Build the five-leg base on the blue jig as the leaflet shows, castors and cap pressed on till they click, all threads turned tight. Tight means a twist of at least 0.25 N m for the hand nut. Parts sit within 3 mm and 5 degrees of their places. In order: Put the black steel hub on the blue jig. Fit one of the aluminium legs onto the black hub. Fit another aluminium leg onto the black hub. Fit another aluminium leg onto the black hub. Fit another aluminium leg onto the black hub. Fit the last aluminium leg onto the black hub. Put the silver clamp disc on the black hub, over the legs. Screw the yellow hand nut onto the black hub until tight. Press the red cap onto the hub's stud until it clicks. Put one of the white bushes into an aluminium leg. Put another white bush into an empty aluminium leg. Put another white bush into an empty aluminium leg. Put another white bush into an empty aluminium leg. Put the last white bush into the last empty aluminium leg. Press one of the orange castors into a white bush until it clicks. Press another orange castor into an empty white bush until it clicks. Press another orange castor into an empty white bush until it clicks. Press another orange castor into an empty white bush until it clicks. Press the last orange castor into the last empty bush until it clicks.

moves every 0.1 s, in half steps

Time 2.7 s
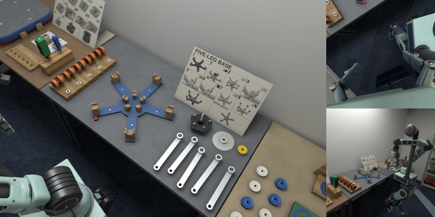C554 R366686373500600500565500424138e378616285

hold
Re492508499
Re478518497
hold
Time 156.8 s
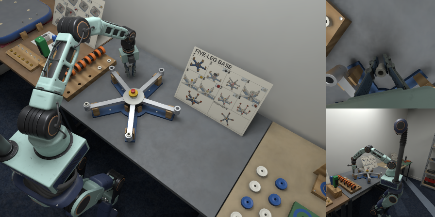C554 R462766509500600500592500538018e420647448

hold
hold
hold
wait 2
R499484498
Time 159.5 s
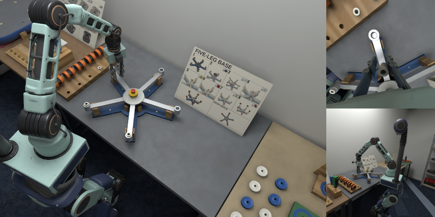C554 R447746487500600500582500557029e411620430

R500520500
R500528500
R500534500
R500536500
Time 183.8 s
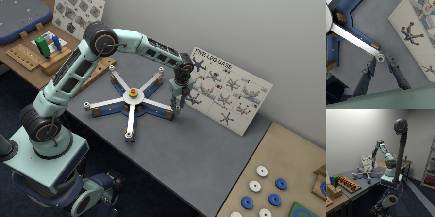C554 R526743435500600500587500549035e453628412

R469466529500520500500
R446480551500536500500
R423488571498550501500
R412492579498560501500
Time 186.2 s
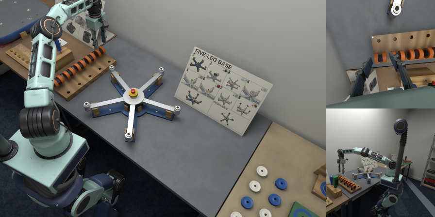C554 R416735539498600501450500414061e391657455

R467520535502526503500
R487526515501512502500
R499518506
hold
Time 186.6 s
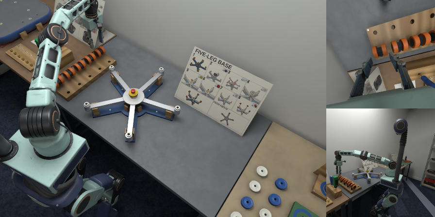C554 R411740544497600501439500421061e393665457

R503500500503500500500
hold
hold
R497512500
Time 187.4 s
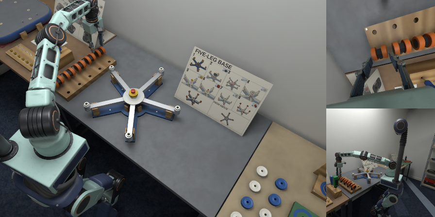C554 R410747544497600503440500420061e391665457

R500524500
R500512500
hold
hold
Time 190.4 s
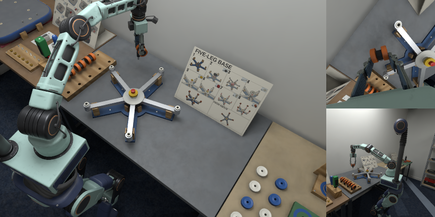C554 R475723516498600499539500408052e421646448

R618488453500444497500e569514482
R615488453500446497500e576518477
R603490457502452499500e573524477
R586494465502460499500
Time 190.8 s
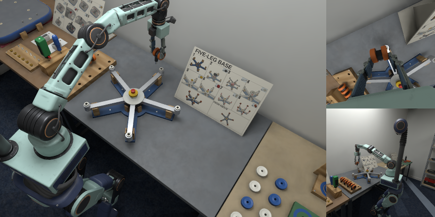C554 R502720504499600500574500433052e438650443

R553512480500476497500
R522524493500490497500
R504518499
hold
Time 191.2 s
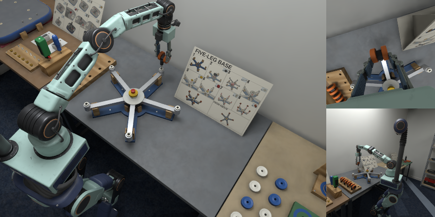C554 R507724502501600500579499439052e442653442

R500498500500500500500
hold
hold
R500504500
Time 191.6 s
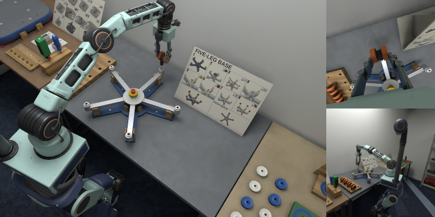C554 R507724502500600500580499439052e443654442

R499510498
R497514500
R498514501
R500516500
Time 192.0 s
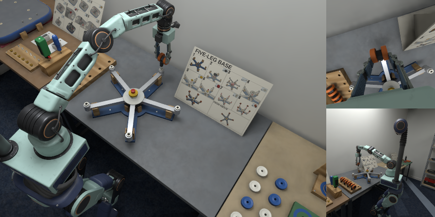C554 R506727502500600500579499439052e442654442

R500518500
R498518501
R498518501
R500518500
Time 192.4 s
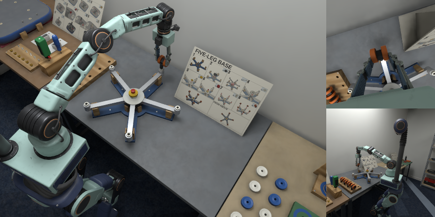C554 R506731502500600500579499439052e442655443

R500516500
R500514500
R500516500
R500522500
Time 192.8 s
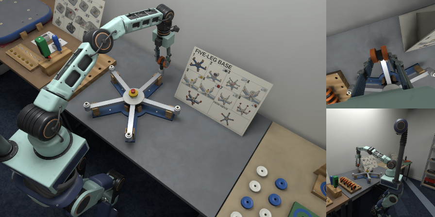C554 R507732502501600499580499439052e442655443

R500528500
R500530500
hold
hold
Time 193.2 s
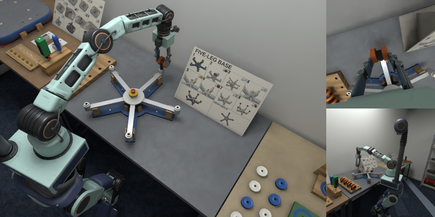C554 R507733502501600500580499439052e442656443

R499516498
R499506498500500503510
R499504498500500503508
R500498500
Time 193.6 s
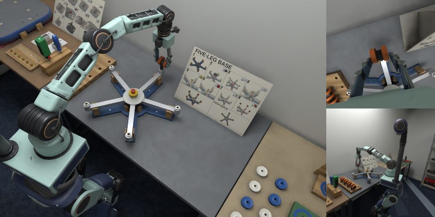C554 R506733502500600500580500439061e442655443

hold
hold
hold
R500480500
R500456500
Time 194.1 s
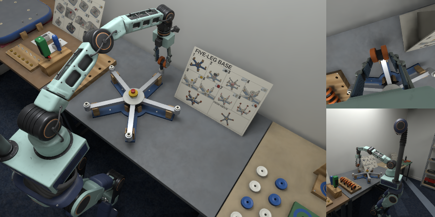C554 R506732502500600500580500439061e442655442

R499428498
R491416502500502500500
R463428508500516500500
R428452514498530501500
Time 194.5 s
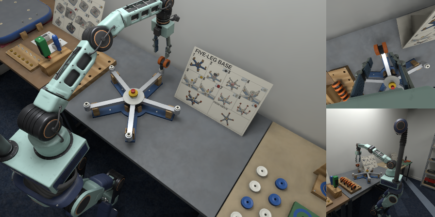C554 R505717503500600500578500438061e441649441

R397480523498540501500
R383504524498548501500e401454518
R375516527498552501500
R375520527498552501500
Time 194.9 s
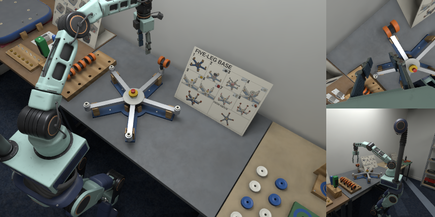C554 R482714508499600500554500416061e420638444

R378520525498550501500
R377520526498550501500
R377520526497550502500
R377522526500552503500e422502504
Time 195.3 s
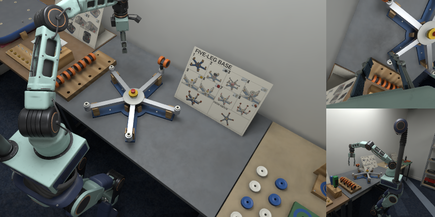C554 R451719515499600500513500401061e402635444

R379522526500552503500e422506499
R377520526500552503500e427510500
R377520526500552503500
R377522526500550503500
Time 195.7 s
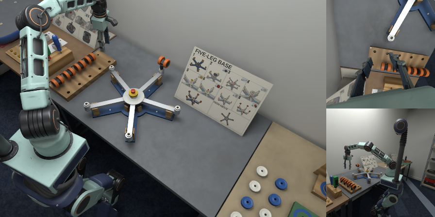C554 R425724521498600501474500404061e385637445

R379522526501550502500
R387524526501548502500
R418542517500536500500
R448560512500522503500
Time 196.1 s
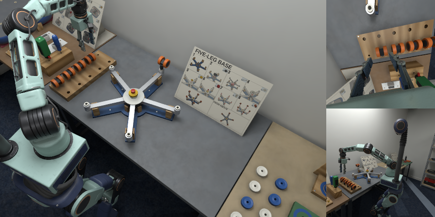C554 R403728527498600502446500416061e373642445

R475558507500510503500e482530509
R494542502
R500522500
R502508499
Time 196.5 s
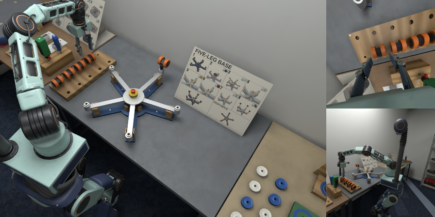C554 R398740528497600502440499420061e371647447

hold
hold
R501514504502500499500
R502528506
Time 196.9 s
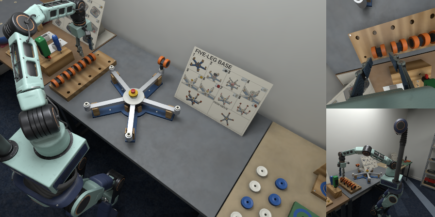C554 R399741528497600502440500420061e371647447

R502536503
R503534500
R500530500
R498524501
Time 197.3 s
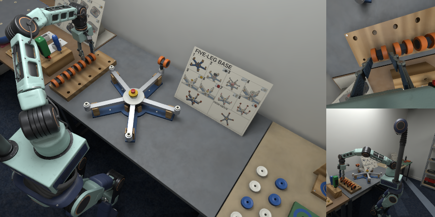C554 R399748528497600502440500420061e371650448

R500512500
hold
hold
R500500500500500500460
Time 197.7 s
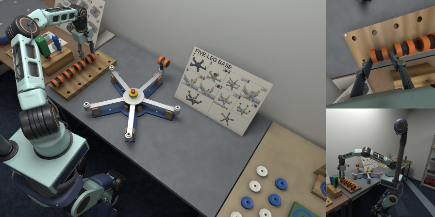C554 R399750528497600502440500420061e371651448

R500500500500500500460
R500500500500500500460
R500500500500500500490
R500500500500500500490
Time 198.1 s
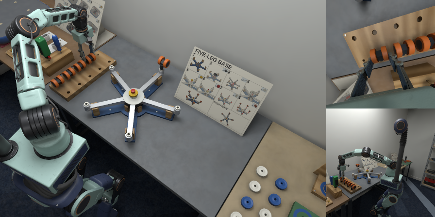C554 R399750528497600502440500420053e371651448

R500500500500500500490
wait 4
R500480500
R500456500
R500428500
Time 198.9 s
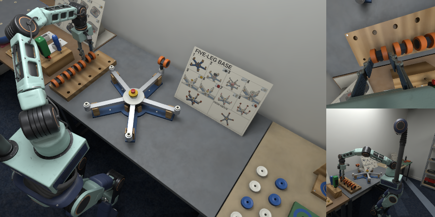C554 R399745528497600503440501420052e371649448

R505416496
R527420479500498500500e506456478
R555432460500496500500e511452474
R579446445498496501500
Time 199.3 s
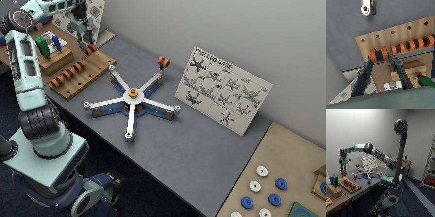C554 R405729524497600503441501419052e373639442

R593458434497494500500
R600464429499492498500
R601466428499492498500
R601474428496494498500
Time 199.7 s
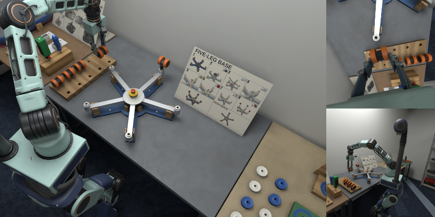C554 R425720509497600503445501416052e380627436

R603486427496494498500e535472486
R601494428499494498500e536478488
R603498427499494498500e542480489
R603502427499492498500e547484492
